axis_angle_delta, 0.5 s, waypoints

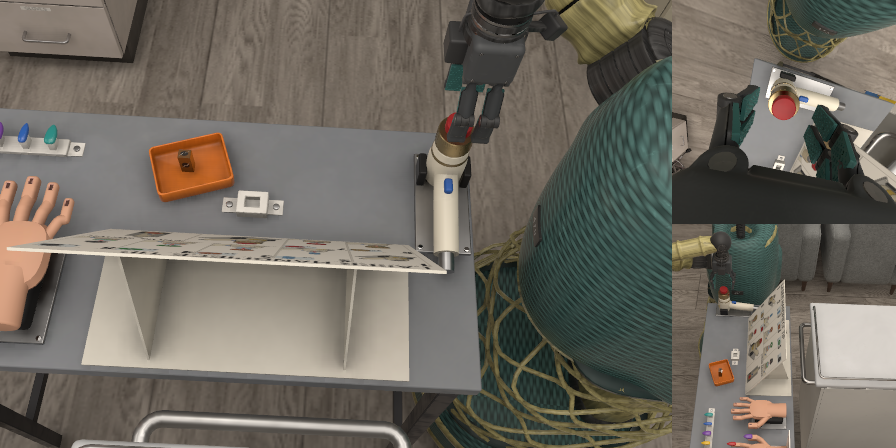R 353 -45 176, 1 1 -100, -8 100 1, 70. Camera 489 485 844, 2 -46 -89, -99 -11 4

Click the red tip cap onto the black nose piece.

position: -3.3 -2.1 7.5; rotation: -0.94 0.34 -0.04 0.2
